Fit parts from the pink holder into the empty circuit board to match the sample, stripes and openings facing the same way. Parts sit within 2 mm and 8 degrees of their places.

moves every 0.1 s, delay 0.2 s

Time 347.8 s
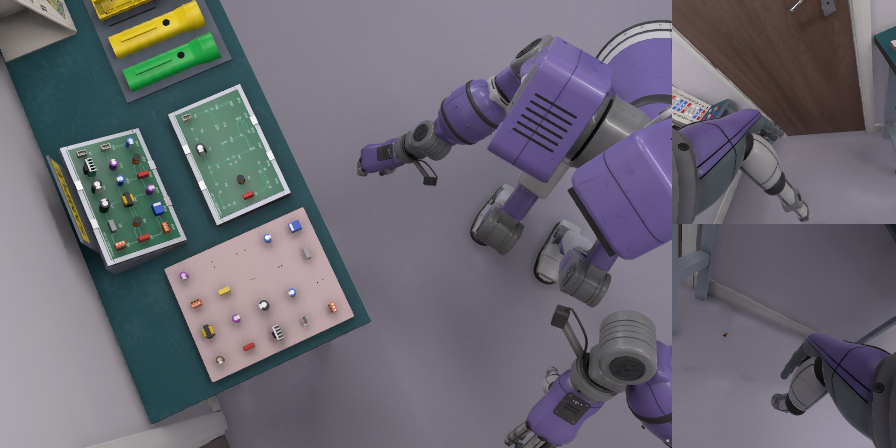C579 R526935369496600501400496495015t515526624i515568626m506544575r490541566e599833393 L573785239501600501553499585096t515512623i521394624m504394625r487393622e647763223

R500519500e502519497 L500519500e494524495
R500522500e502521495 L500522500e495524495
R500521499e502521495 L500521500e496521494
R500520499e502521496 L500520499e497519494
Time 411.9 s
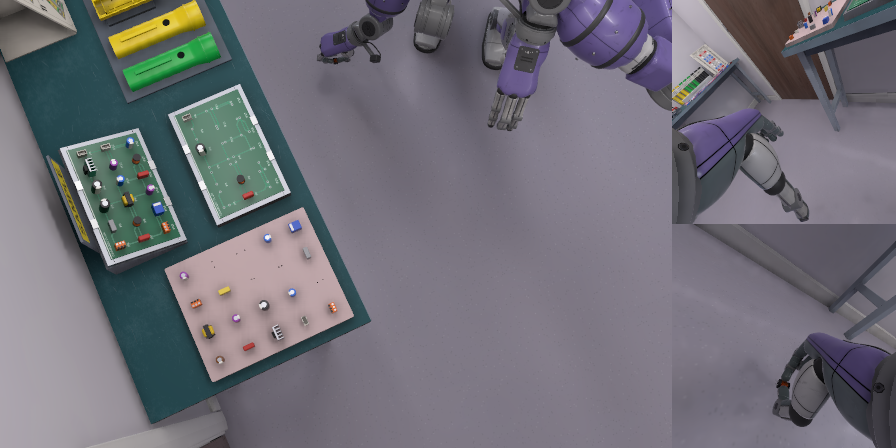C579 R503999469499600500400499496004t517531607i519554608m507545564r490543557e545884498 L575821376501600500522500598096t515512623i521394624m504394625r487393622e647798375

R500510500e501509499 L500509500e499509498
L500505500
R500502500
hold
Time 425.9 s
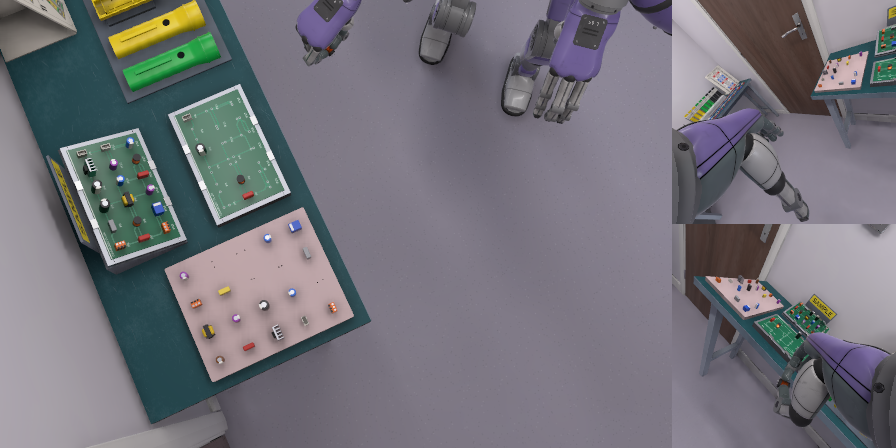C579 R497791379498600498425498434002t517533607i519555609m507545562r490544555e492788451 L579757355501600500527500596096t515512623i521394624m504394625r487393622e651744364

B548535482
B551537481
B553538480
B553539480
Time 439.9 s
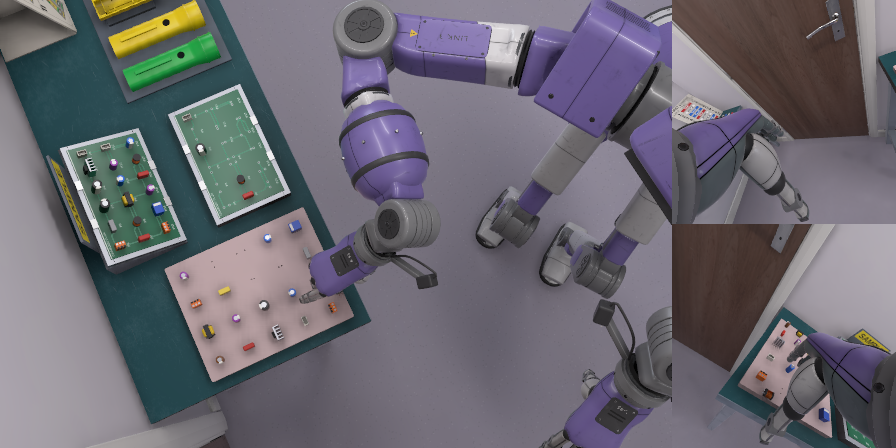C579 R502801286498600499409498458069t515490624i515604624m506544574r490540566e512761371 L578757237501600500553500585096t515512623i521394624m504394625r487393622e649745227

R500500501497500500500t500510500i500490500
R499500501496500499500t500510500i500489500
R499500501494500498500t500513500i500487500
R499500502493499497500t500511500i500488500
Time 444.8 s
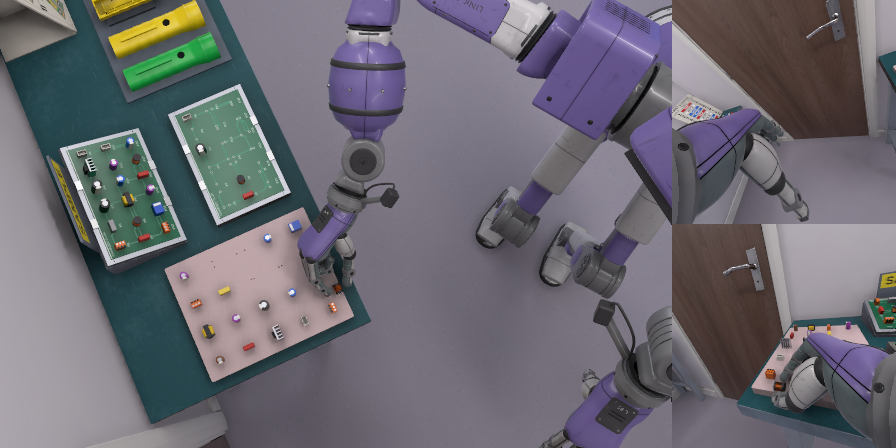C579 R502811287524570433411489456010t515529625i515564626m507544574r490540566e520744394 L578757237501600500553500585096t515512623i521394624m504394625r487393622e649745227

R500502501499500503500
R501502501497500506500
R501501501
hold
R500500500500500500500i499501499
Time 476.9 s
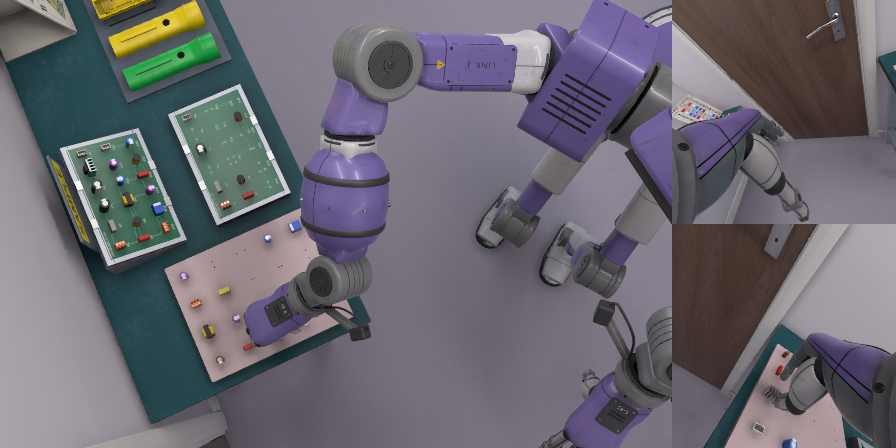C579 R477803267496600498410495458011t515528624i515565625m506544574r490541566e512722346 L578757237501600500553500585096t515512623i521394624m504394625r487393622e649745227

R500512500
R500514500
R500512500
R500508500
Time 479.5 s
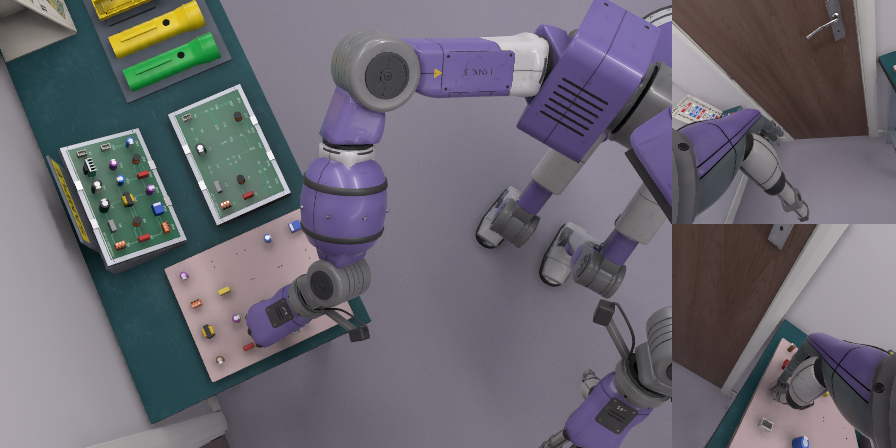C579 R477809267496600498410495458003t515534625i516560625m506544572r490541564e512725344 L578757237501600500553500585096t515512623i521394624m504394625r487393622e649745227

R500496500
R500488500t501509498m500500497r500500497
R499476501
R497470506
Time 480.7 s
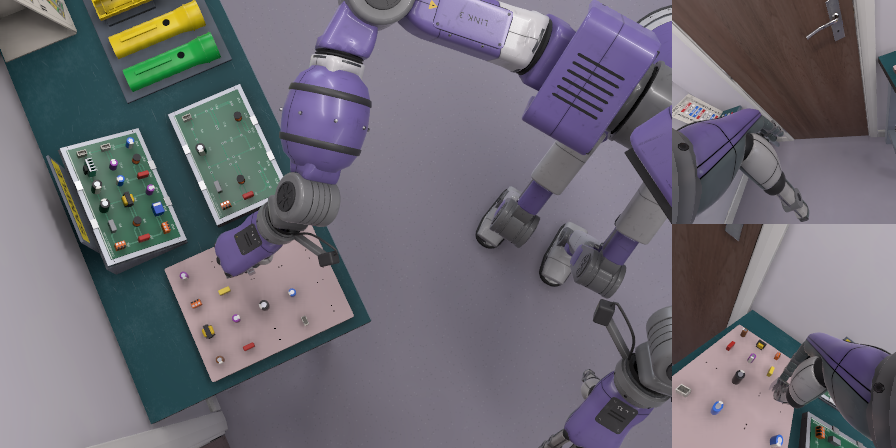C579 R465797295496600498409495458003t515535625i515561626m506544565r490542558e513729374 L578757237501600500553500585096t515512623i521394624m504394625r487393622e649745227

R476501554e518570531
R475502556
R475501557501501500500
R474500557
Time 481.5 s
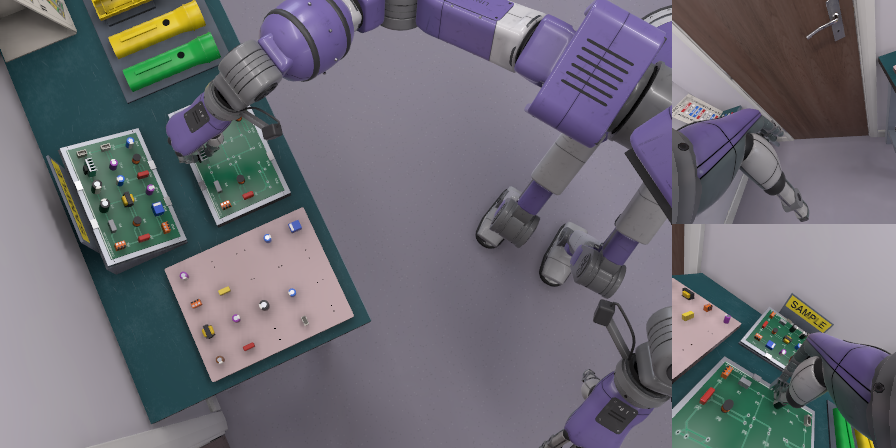C579 R445798341497600497409496459003t515535625i515561626m506544565r490542558e526769396 L578757237501600500553500585096t515512623i521394624m504394625r487393622e649745227

R493512516
R497517506
R499514501
R500508500
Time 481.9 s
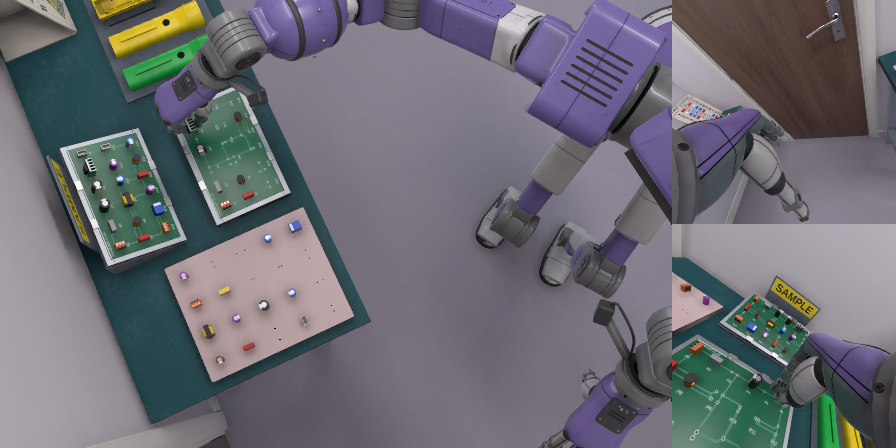C579 R440801352496600498409496459003t515535625i515561626m506544565r490542558e527772398 L578757237501600500553500585096t515512623i521394624m504394625r487393622e649745227

R500504499
R500502499
R500501500
hold
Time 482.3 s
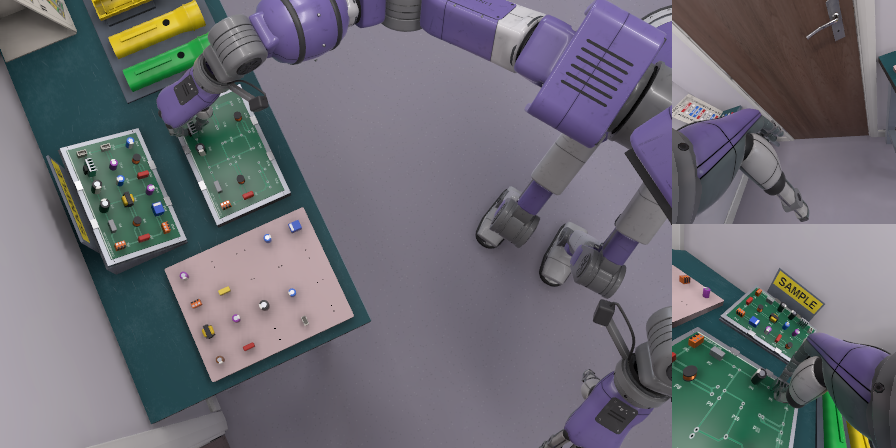C579 R440805352496600498409496459003t515535625i515561626m506544565r490542558e528773398 L578757237501600500553500585096t515512623i521394624m504394625r487393622e649745227

R500500500
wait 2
R501500500500501500500
R501501501
R501502501500501500500
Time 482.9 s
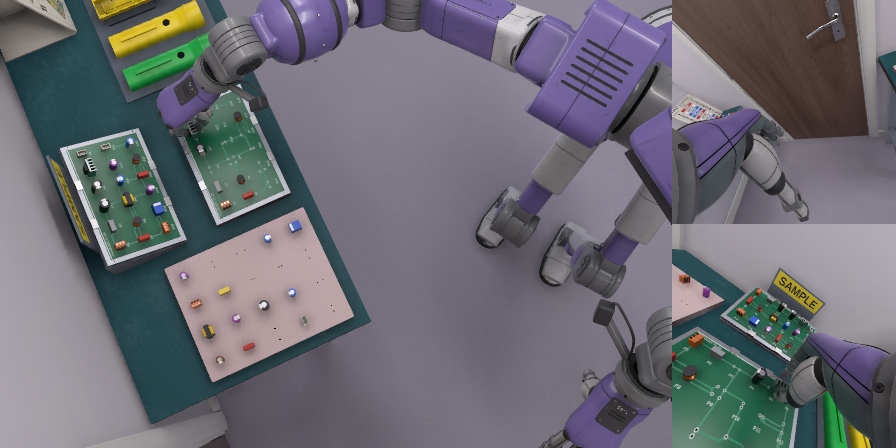C579 R440805352496600498409496459003t515535625i515561626m506544565r490542558e528773398 L578757237501600500553500585096t515512623i521394624m504394625r487393622e649745227

R500503500
hold
Rt502508497i501491497r499501499
hold
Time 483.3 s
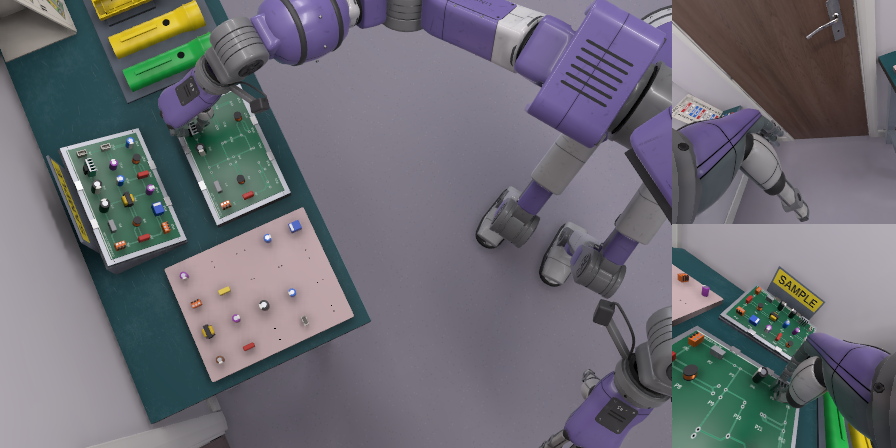C579 R441806352496600498408496460003t515535625i515561626m506544565r490542558e529774398 L578757237501600500553500585096t515512623i521394624m504394625r487393622e649745227

R501500501
R501501501
R500502500
R500502500
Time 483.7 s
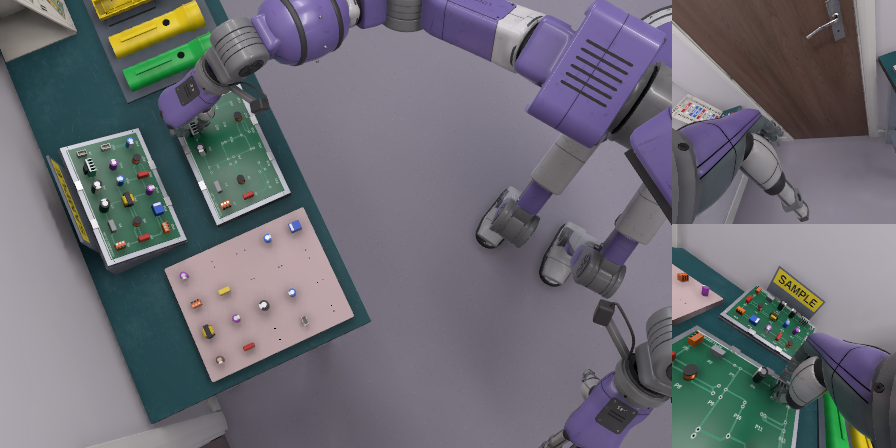C579 R441806352496600498408496460003t515534624i515560625m506544565r489543557e529774398 L578757237501600500553500585096t515512623i521394624m504394625r487393622e649745227

R500501500
hold
hold
hold
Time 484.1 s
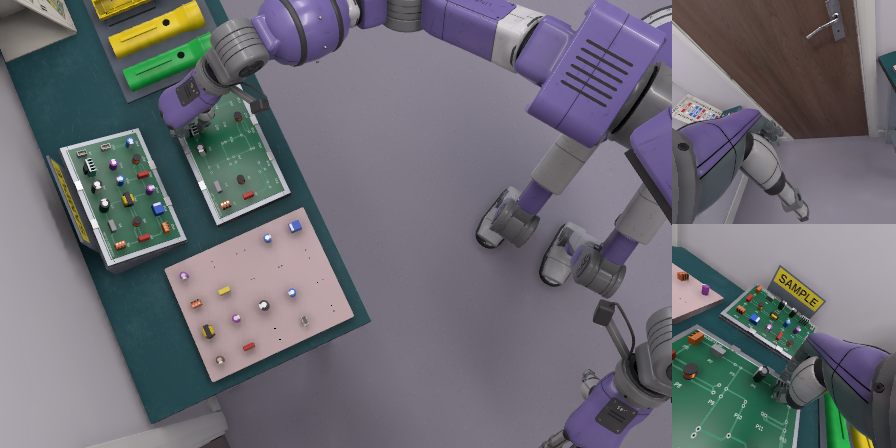C579 R441807352496600498408496460003t515535624i515560625m506544565r489543557e529774398 L578757237501600500553500585096t515512623i521394624m504394625r487393622e649745227

Rt501504499i501496499
R500501500t500501500i500499500
Rt500499500i500501500
Rt500498500i500501500
Rt500498500i499502500
Rt500497500i499503500
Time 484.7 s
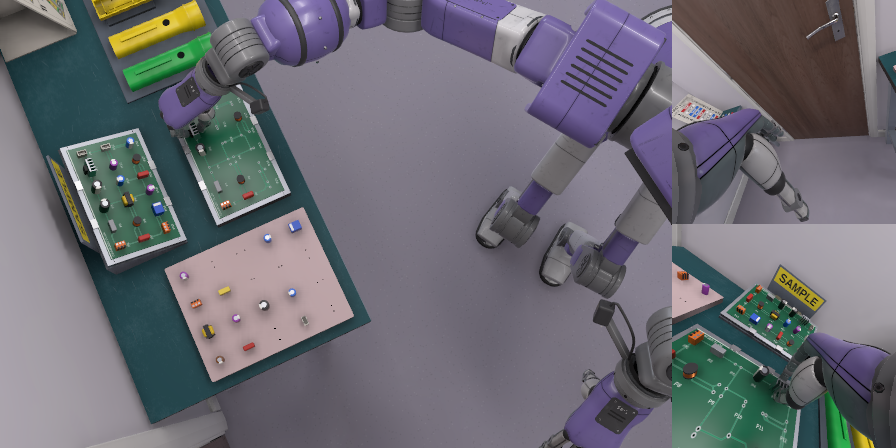C579 R441807352496600498408496460005t515533625i515562626m506544565r489543557e529774398 L578757237501600500553500585096t515512623i521394624m504394625r487393622e649745227

R500497500t500494500i499506500m500499503r500499503
R500493500i500504500m500499505r501498506
R501486498r501498506
R501482494r500499505
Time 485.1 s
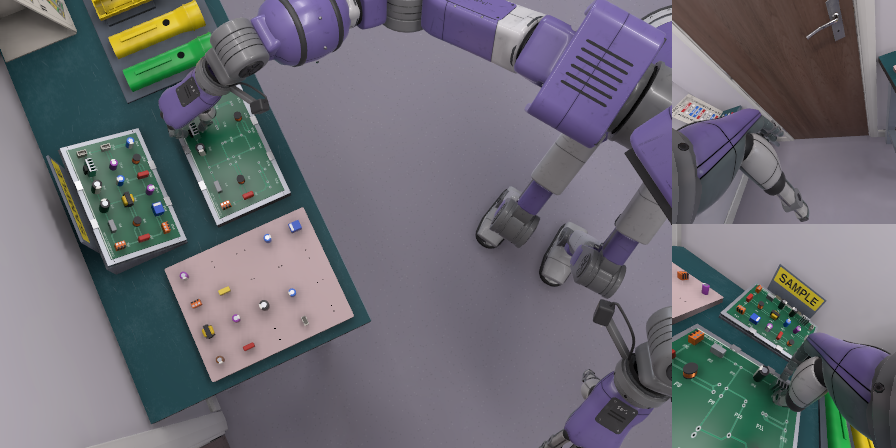C579 R441807352496600498408496460010t515530625i515565626m506544565r489542557e529774398 L578757237501600500553500585096t515512623i521394624m504394625r487393622e649745227

R502486478m500500502r500500503
R504492461m500500502r500500502e488482493
R506497446500499500500m500500502e483474488
R507499438m500500502r500500501e479463483
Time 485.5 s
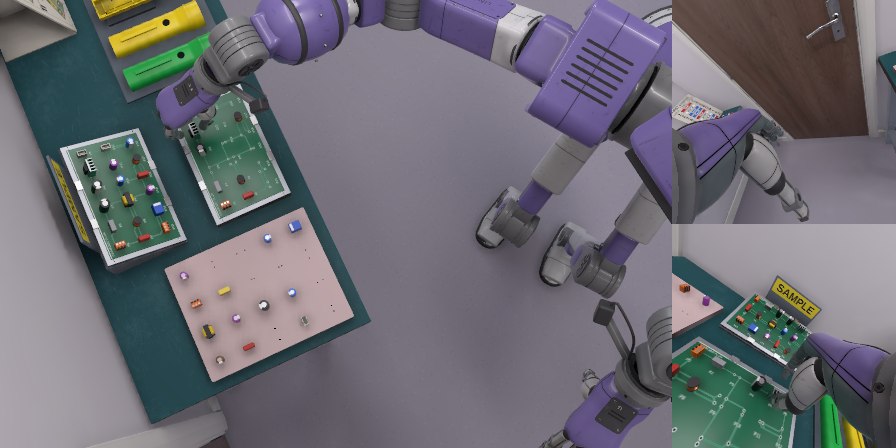C579 R441801348496600498408496460014t515526625i515568626m507543570r490540564e527771397 L578757238501600500553500585096t515512623i521394624m504394625r487393622e649745227

R507499439m500500502e478447480
R506499446m500500502e479425474
R505499449m500501502e483420459
R506499442499499500500e486437444
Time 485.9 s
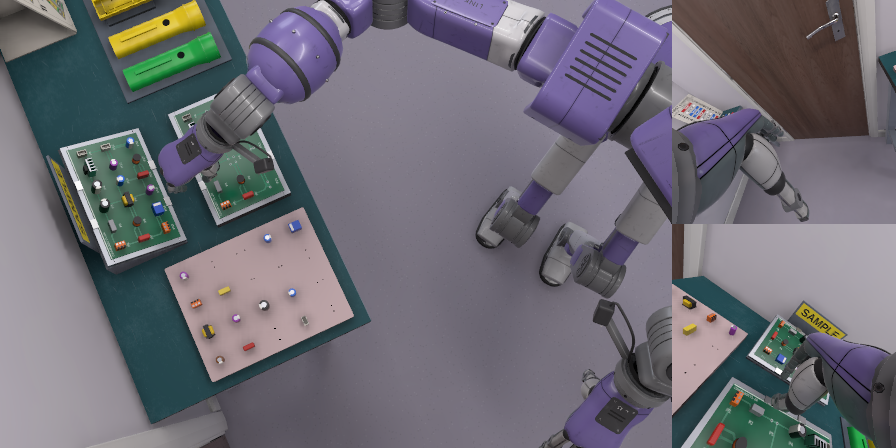C579 R444800324496600499409496459014t515526625i515568626m507543572r490540566e518755390 L578757237501600500553500585096t515512623i521394624m504394625r487393622e649745227

R508501433e489461436
R508501432499499500500e493478436
R508500433
R507500434499499500500
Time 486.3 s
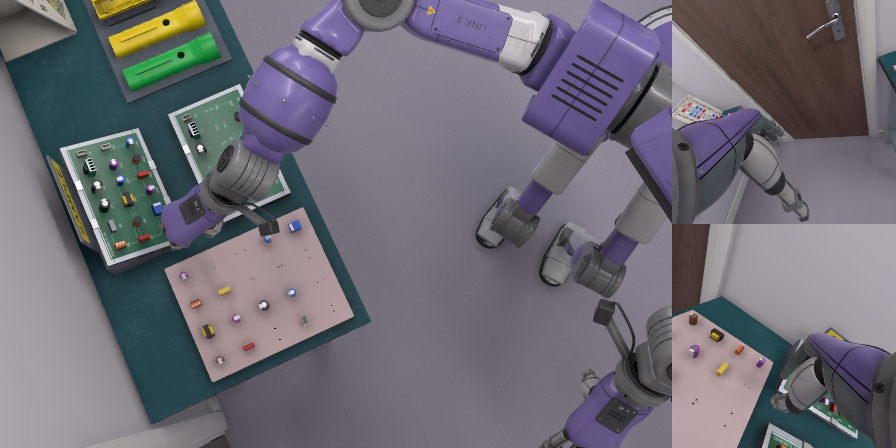C579 R446800301496600499409496459015t515526625i515568626m507544574r490540566e512728369 L578757237501600500553500585096t515512623i521394624m504394625r487393622e649744227

R506503443
R505507458
R503513476
R501519490499499501500
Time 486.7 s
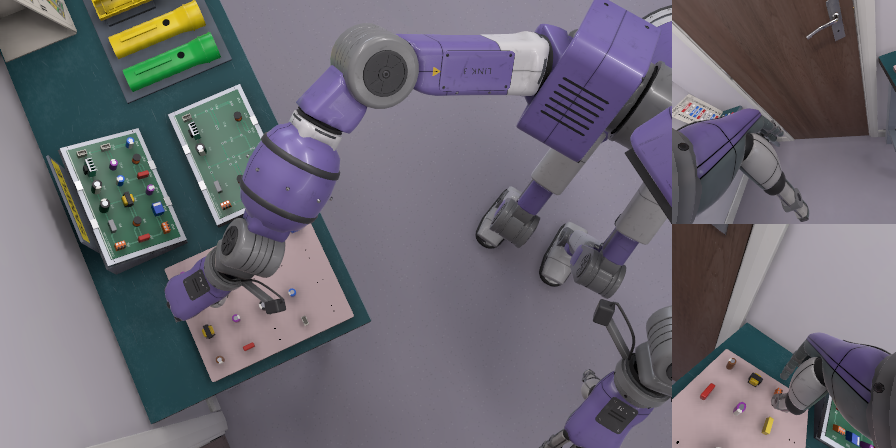C579 R449800274497600499409496458015t515526625i515568626m507544574r490540566e512726344 L578757237501600500553500585096t515512623i521394624m504394625r487393622e649744227

R500520498
R500514501
R500508501500500500500
R500504501
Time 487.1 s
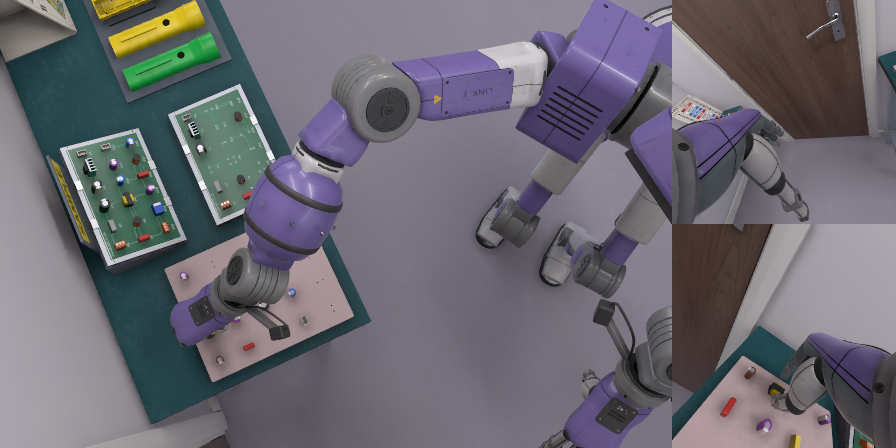C579 R450807268496600498410496457015t515526625i515568626m507544574r490540566e512729336 L578757237501600500553500585096t515512623i521394624m504394625r487393622e649745227

R500502500
hold
hold
hold
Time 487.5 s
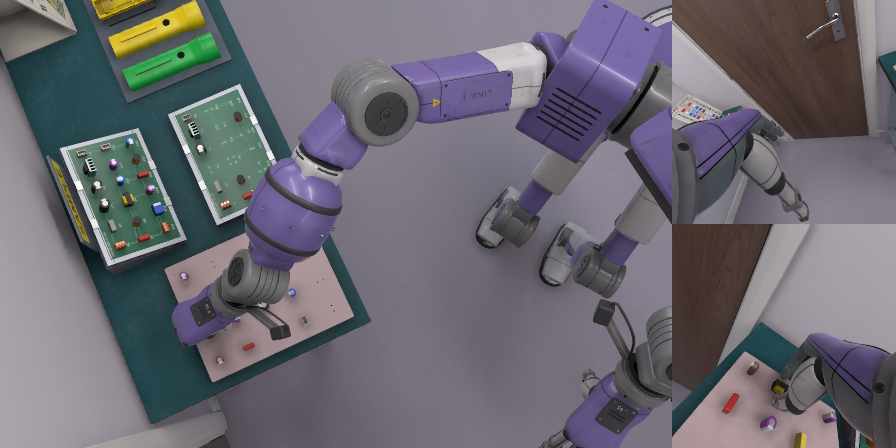C579 R450810268496600498410496457015t515526625i515568626m507544574r490540566e512730336 L578757237501600500553500585096t515512623i521394624m504394625r487393622e649745227

Rt500506500i500493500
hold
Rt500506500i500493500
Rt500505500i501493500
Rt500503499i501495499
Rt501507498i502491497m500500497r500500498
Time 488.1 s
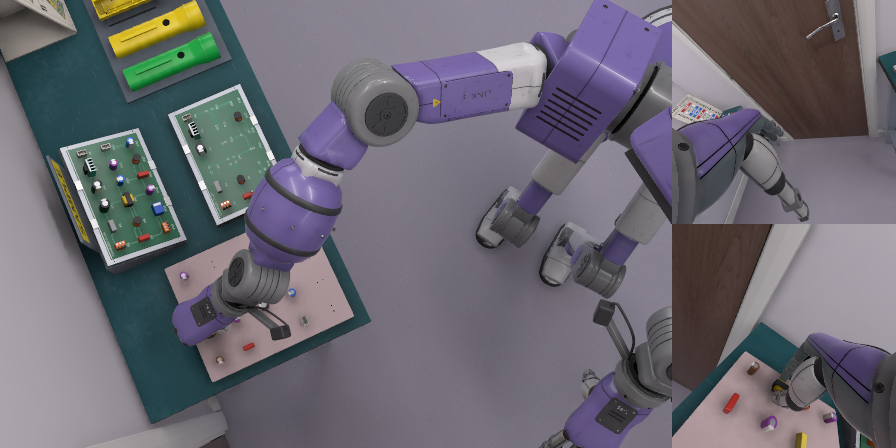C579 R450810268496600498410496457007t515531625i515562626m507544574r490540566e512730336 L578757237501600500553500585096t515512623i521394624m504394625r487393622e649745227

R500501500r500500497
R500502500t501510497i502490497m500500497
R500498500i501490497m500500497r500500497
R500492500m500500497r500500497
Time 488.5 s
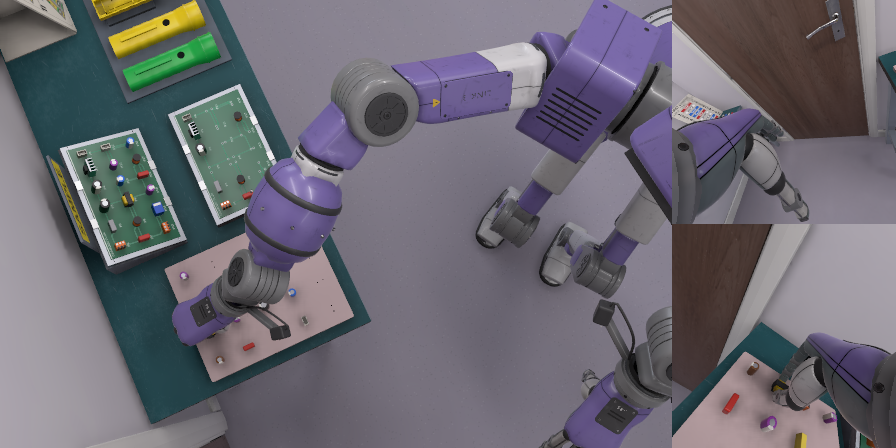C579 R450810268496600498410496457006t515532625i516560626m507544572r490540564e512730336 L578757237501600500553500585096t515512623i521394624m504394625r487393622e649745227

R500483501m500500497
R500474504m500500497r500500497
R501474517
R503485535m500500497r500501498
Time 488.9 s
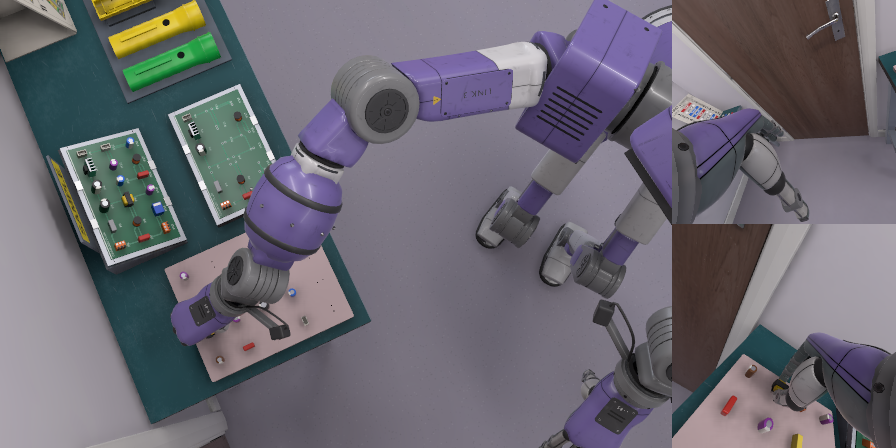C579 R450806268496600498410496457005t515532624i516560626m507544568r490540561e512729337 L578757237501600500553500585096t515512623i521394624m504394625r487393622e649745227

R505495551
R506499559500501500500
R506500562t501509498r500501499
R505500559
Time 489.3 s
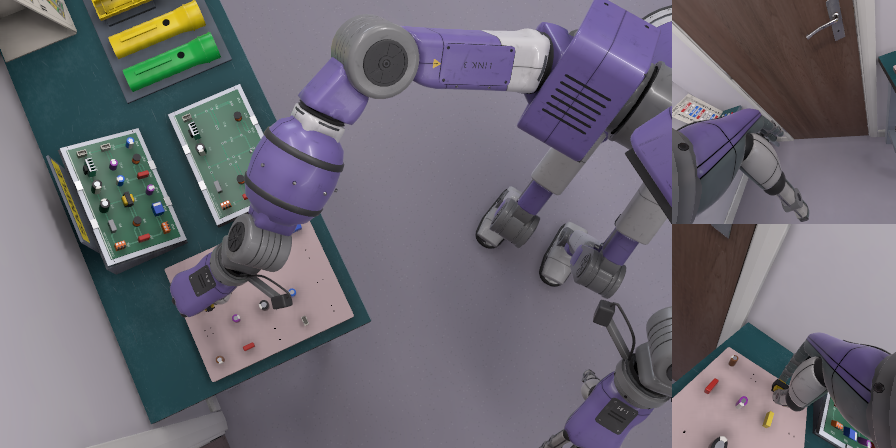C579 R451799281496600498410495457005t515532624i516560626m507544565r490541558e512724352 L578757237501600500553500585096t515512623i521394624m504394625r487393622e649745227

R505501555
R505502543501500499500
R505502534e513579534
R504501531e517574522
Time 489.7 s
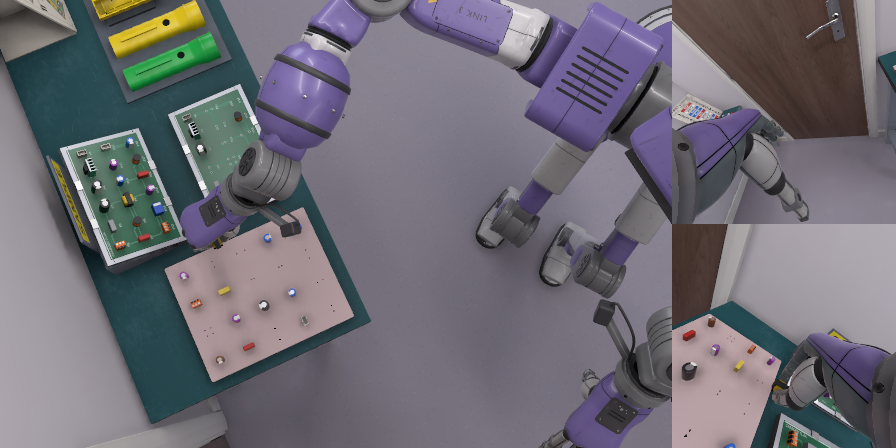C579 R453799306495600497409494458006t515532625i516560626m507544565r490542557e514735381 L578757237501600500553500585096t515512623i521394624m504394625r487393622e649745227

R504502542e523564519
R504501554501501500500e528551520
R504502557
R503504549
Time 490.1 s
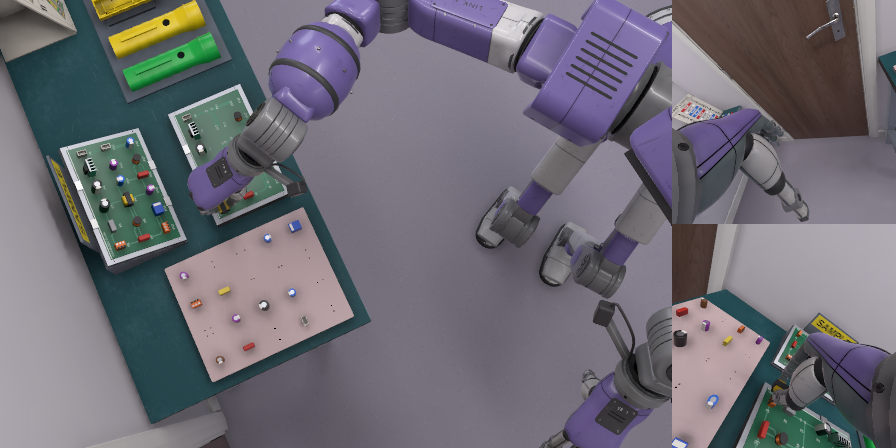C579 R455799320496600497409495458006t515532625i516560626m507544565r490542557e522765393 L578757237501600500553500585096t515512623i521394624m504394625r487393622e649744227

R502508533
R501514516
R500514505501501499500
R500511502
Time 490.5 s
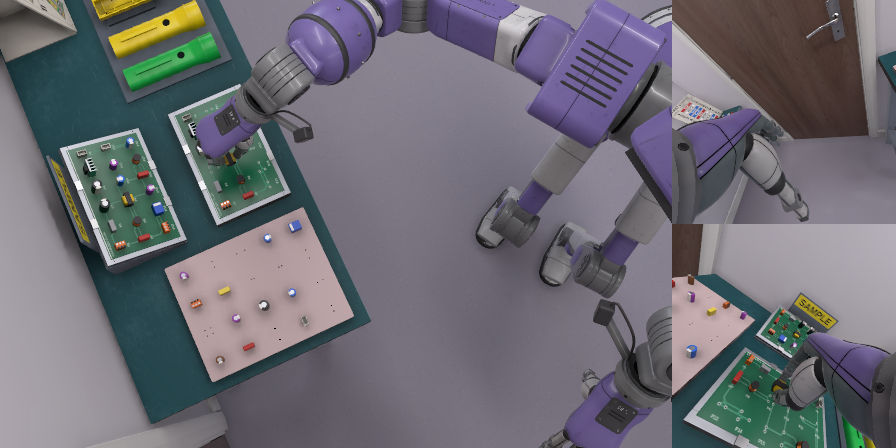C579 R457801339495600497409495459006t515532625i516560626m507544565r490542557e533778399 L578757237501600500553500585096t515512623i521394624m504394625r487393622e649744227

R499506501
R500504500
R500502500
hold
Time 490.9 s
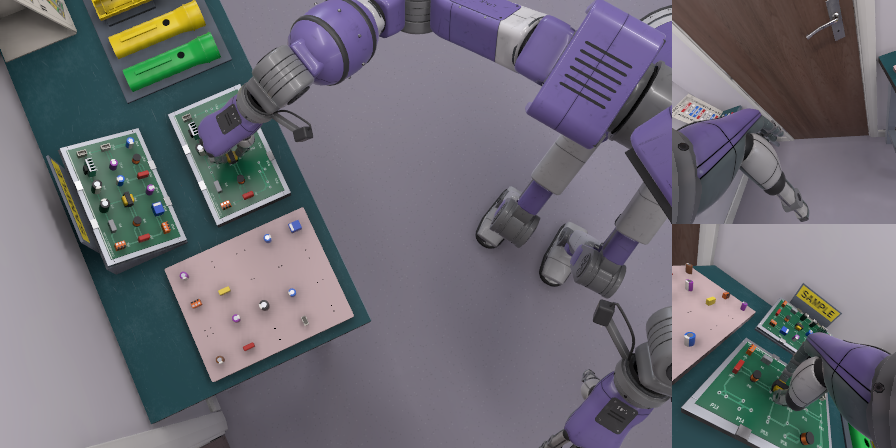C579 R457805340496600498409496459006t515532625i516560626m507544565r490542557e534780400 L578757237501600500553500585096t515512623i521394624m504394625r487393622e649744227

hold
R499501500500499500500
hold
R499502500500499500500
R500502500
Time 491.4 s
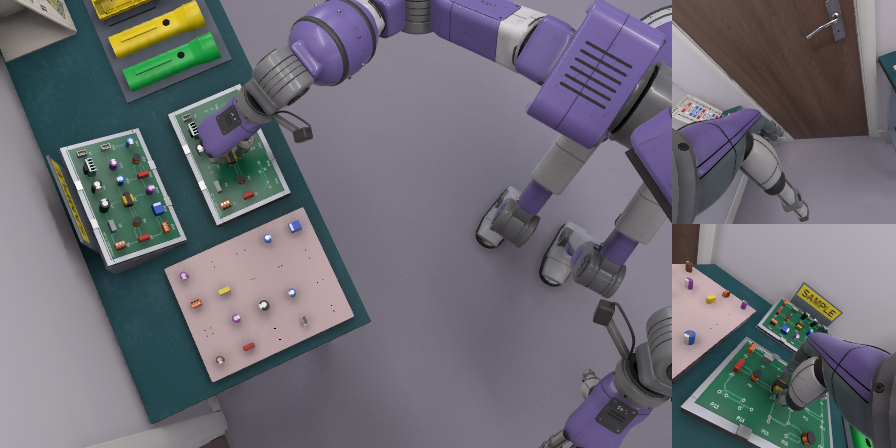C579 R457806340496600498409496459006t515532625i516560626m507544565r490542557e534780400 L578757237501600500553500585096t515512623i521394624m504394625r487393622e649744227

R500502499
R499501499
R500500500
R501500501
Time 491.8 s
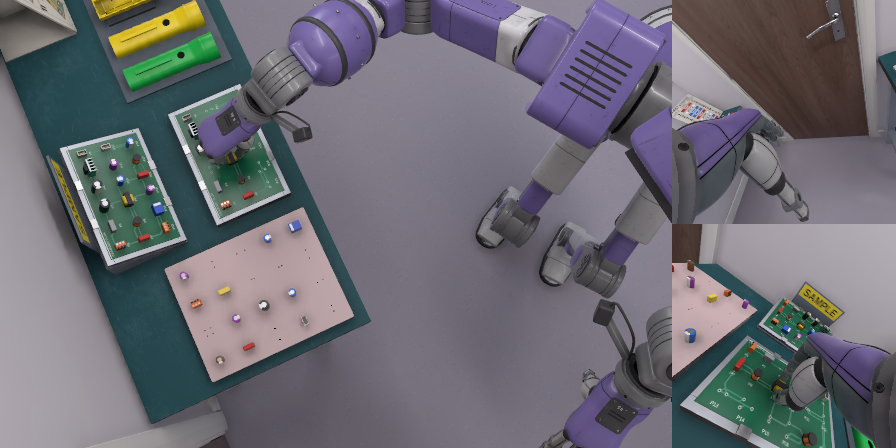C579 R457807340496600498409496458006t515532625i516560626m507544565r490542557e534780400 L578757237501600500553500585096t515512623i521394624m504394625r487393622e649744227

R501501501
R500502500
hold
hold
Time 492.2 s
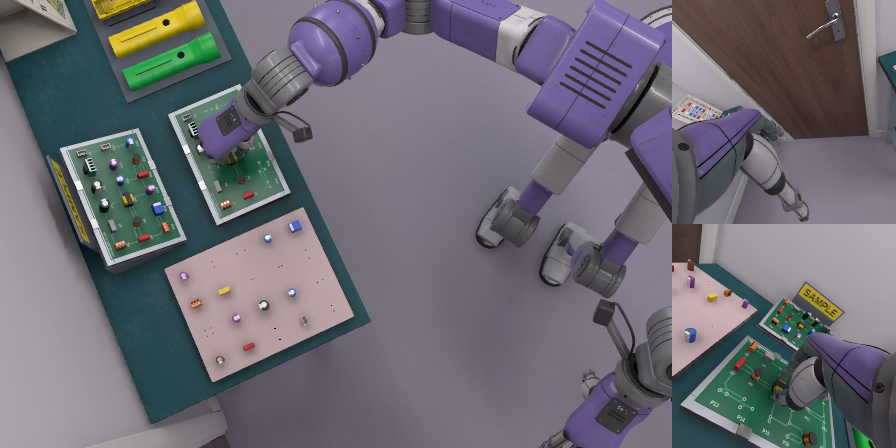C579 R457807340496600498409496458006t515532625i516560626m507544565r490542557e534780400 L578757237501600500553500585096t515512623i521394624m504394625r487393622e649744227

hold
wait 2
R500501500t501505499i501495499
Rt500501500i500499500
Rt500499500i500501500
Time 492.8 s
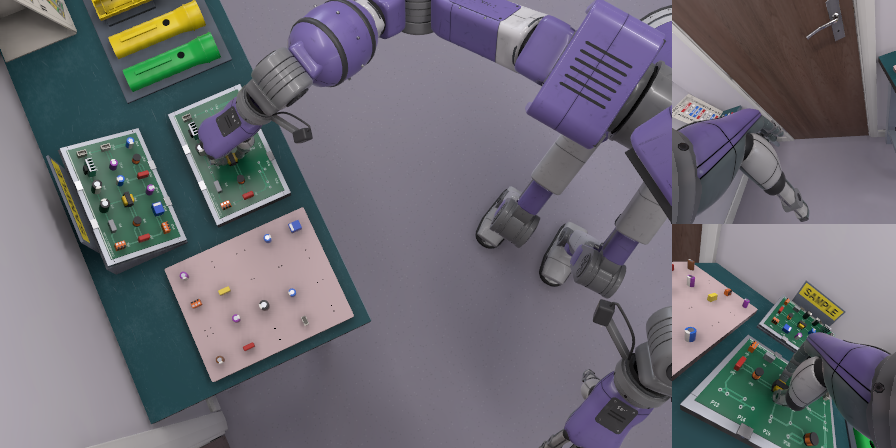C579 R457807340496600498409496458006t515532625i516560626m507544565r490542557e534781400 L578757237501600500553500585096t515512623i521394624m504394625r487393622e649744227

Rt500498500i500501500
Rt500498500i500502500
R500500500t500497500i499503500
R500496500t500495500i499507499m500499503r500499503
R500491500t500497499i499505499m500499505r500499505
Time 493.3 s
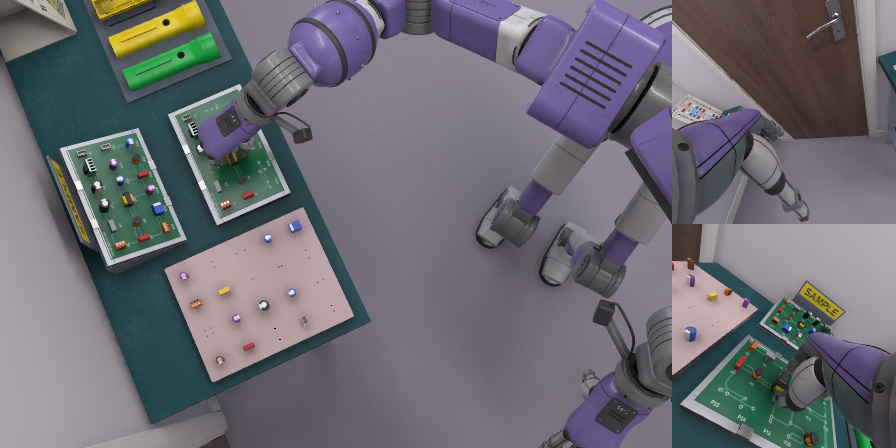C579 R457808340496600498409496458009t515529625i516563626m507544565r490542557e534781400 L578757237501600500553500585096t515512623i521394624m504394625r487393622e649744227

R500484497i500503499m500500504r500499506
R501480491m500500502r500499505
R504485473m499500502r500499504
R506493454
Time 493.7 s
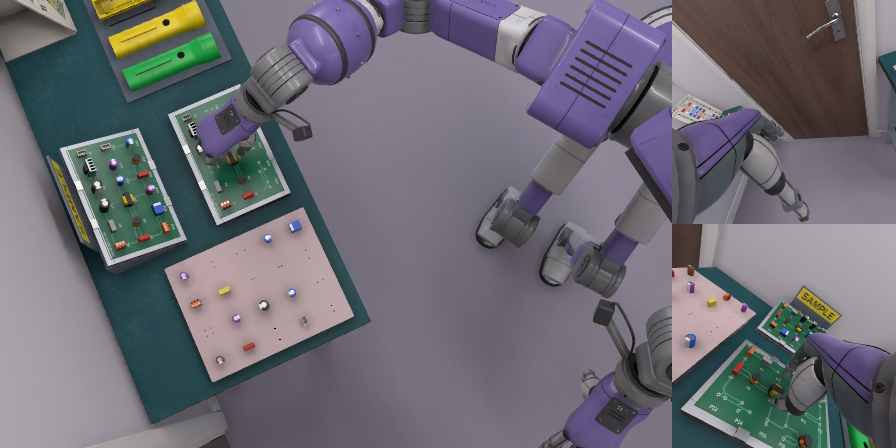C579 R457803340496600498409496458015t515526624i515568625m507543569r490541563e533779400 L578757237501600500553500585096t515512623i521394624m504394625r487393622e649744227

R507498441m500500502
R507499439500499500500m500500502e470451480
R506499450m500500502
R505499465i500499500m500500502
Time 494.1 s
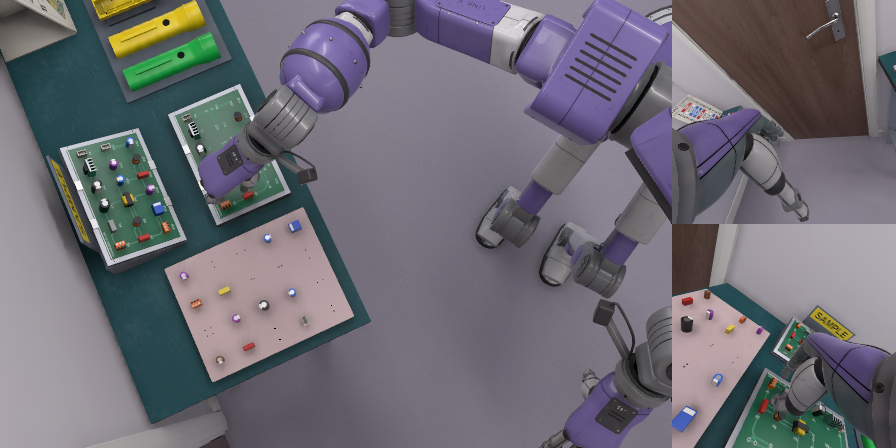C579 R459800320496600499409496458015t515526624i515568625m506543571r490540566e525770394 L578757237501600500553500585096t515512623i521394624m504394625r487393622e649744227

R503500474m500500502e488421478
R502500475499501500500m500501502e492430469
R504501471499500500500e494453465
R504499462e494468458
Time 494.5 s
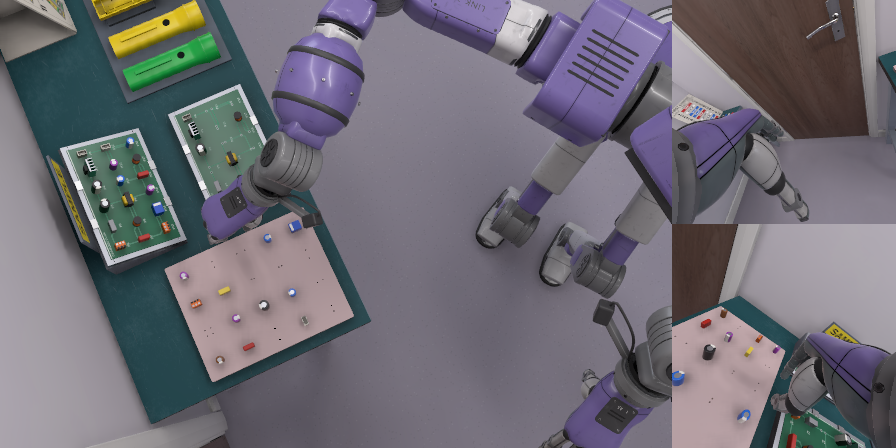C579 R461800305496600499410496458015t515526624i515568625m506543573r490540566e516741386 L578757238501600500553500585096t515512623i521394624m504394625r487393622e649744227

R506499447e493475442
R509500434
R510501430
R509502437
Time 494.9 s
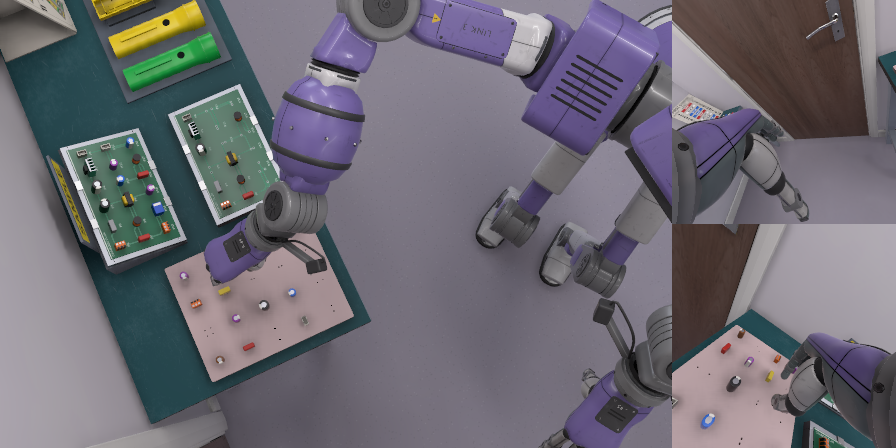C579 R463800287496600499409496458015t515526624i515568625m506544574r490540566e513724366 L578757238501600500553500585096t515512623i521394624m504394625r487393622e649744227

R507506452
R503512472
R501520488
R500520498
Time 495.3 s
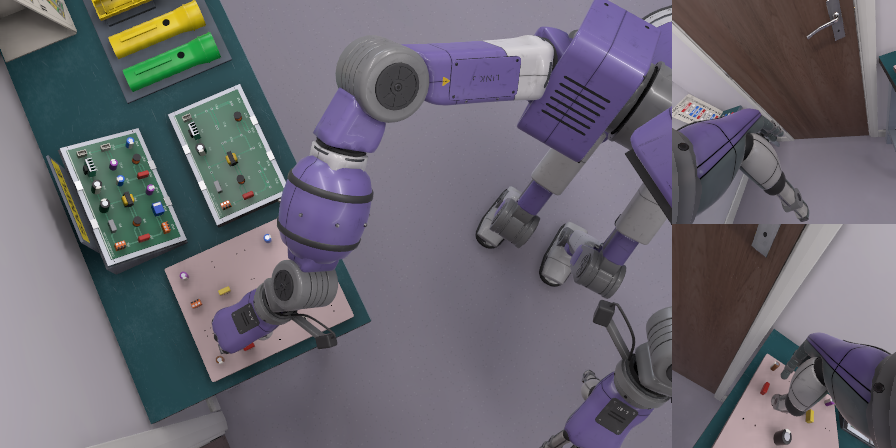C579 R466802263496600499409496458015t515526624i515568625m506544574r490540566e514721340 L578757237501600500553500585096t515512623i521394624m504394625r487393622e649745227

R500514501
R499508501
R499505501
hold
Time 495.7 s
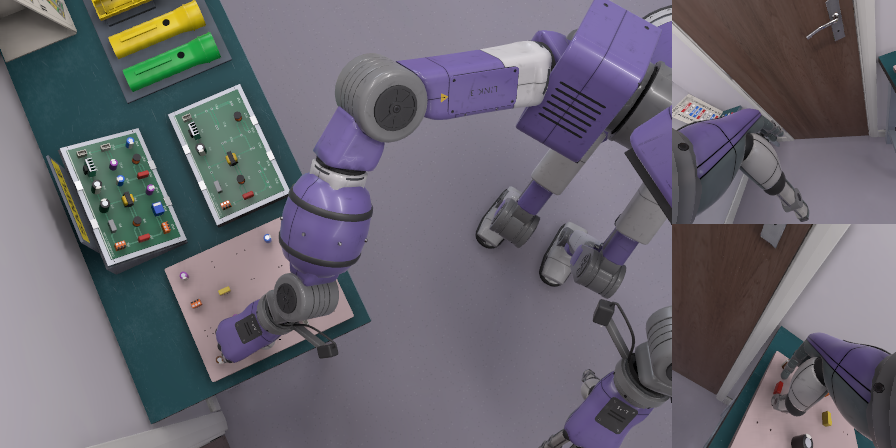C579 R466809262496600498409496458015t515526624i515568625m506544574r490540566e514725335 L578757237501600500553500585096t515512623i521394624m504394625r487393622e649745227

hold
R500500500t500499500
Rt500504500i500496500
hold
Ri500496500
Rt500503500i500496500
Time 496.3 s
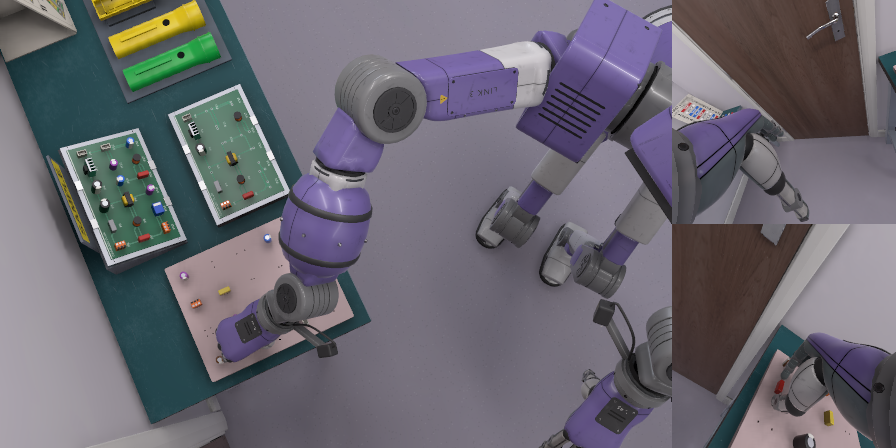C579 R466810262496600498409495458014t515526624i515567625m506544574r490540566e514725335 L578757237501600500553500585096t515512623i521394624m504394625r487393622e649745227

Rt500503500i500496500
Ri501495500
Rt500501500i500497499
Rt500505499i501494498m500500498r500500498
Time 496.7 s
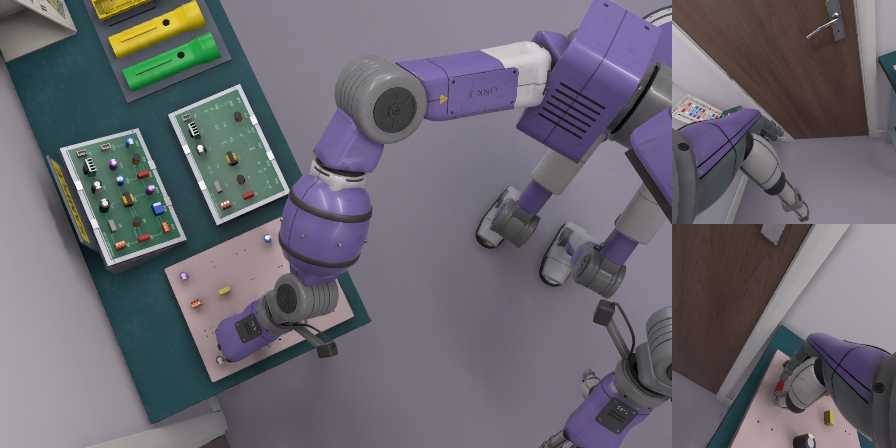C579 R466810262496600498409495458008t515530624i515562626m506544574r490540566e513725335 L578757237501600500553500585096t515512623i521394624m504394625r487393622e649745227

R500501500t501506498i501494498m500500497r500500497
R500502500t501508498i501493498m500500497r500500497
R500499500m500500497r500500497
R500493500m500500497r500500497
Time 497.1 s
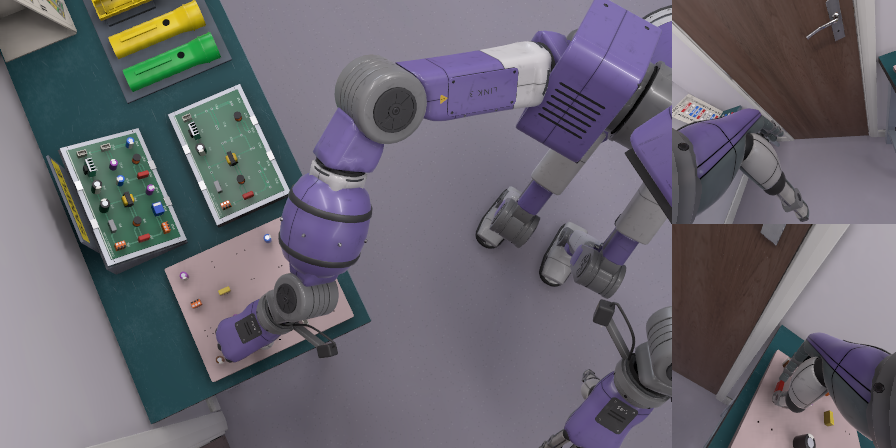C579 R466810262496600498409495458007t515531624i516561625m506544573r490540564e513725335 L578757237501600500553500585096t515512623i521394624m504394625r487393622e649745227

R500483501m500500497r500500497
R500473503m500500497r500501497
R500475514
R498485531m500500497
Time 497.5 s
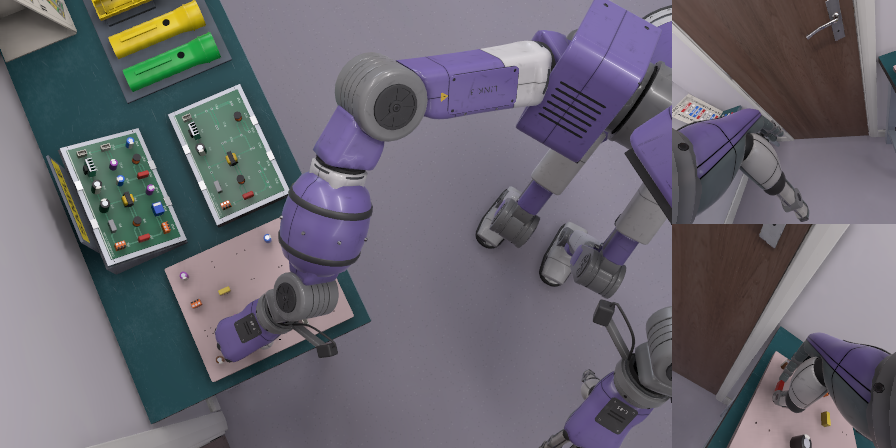C579 R466807262496600498409495458007t515531624i515561625m507544569r490540560e514724336 L578757237501600500553500585096t515512623i521394624m504394625r487393622e649745227

R497495546m500500497r500501499
R496498555
R497499558
R497500559
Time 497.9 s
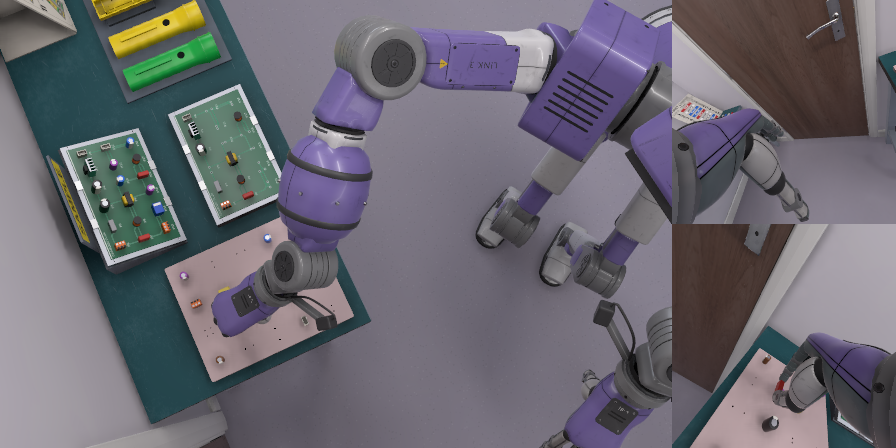C579 R465799274496600498409495458007t515531624i515561625m507544566r490541558e513720350 L578757237501600500553500585096t515512623i521394624m504394625r487393622e649745227

R498501552
R498501540501501499500
R498501530e507547538
R499501526501500500500e510571532
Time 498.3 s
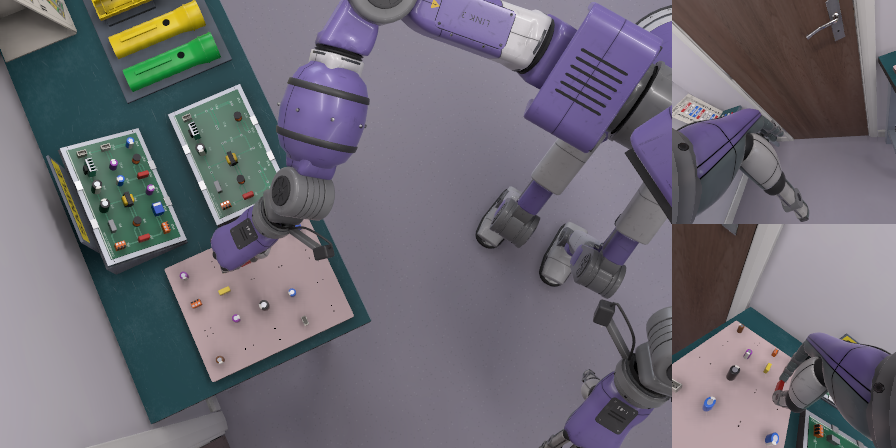C579 R464799297496600497409495458007t515531624i515561625m507544565r490542558e514729377 L578757238501600500553500585096t515512623i521394624m504394625r487393622e649745227

R499501530e516587525
R498500542e525577522
R497502555501501500500
R496501563
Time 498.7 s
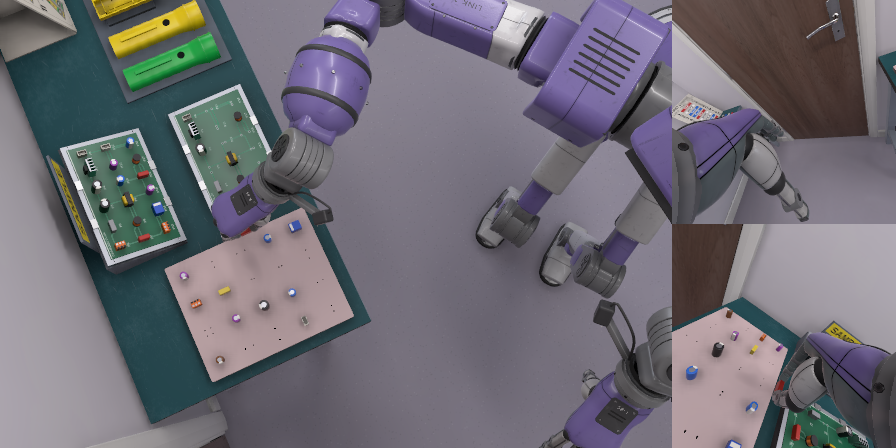C579 R464799309496600497410495458007t515531624i515561625m507544565r490542558e519757390 L578757237501600500553500585096t515512623i521394624m504394625r487393622e649745227

R496500562501501500500
R496500561
R496501557
R497503546501501500500
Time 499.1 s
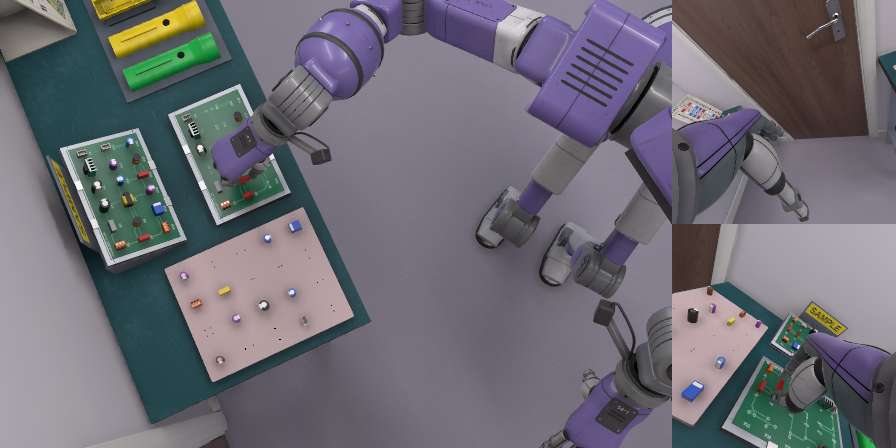C579 R463799336496600497409495459007t515531624i515561625m507544565r490542558e535781401 L578757237501600500553500585096t515512623i521394624m504394625r487393622e649745227

R498507530
R499512514
R499514505
R499511501
